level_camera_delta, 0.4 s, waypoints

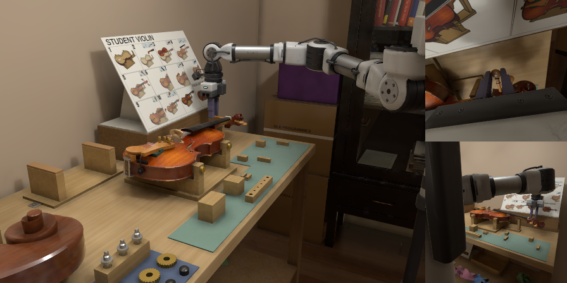R 2 368 1373, 0 100 -2, 47 2 88, 20. Base. Camera 464, 0 33 95, 100 0 0

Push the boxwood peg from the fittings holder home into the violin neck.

R500510501500500501493 B500500500
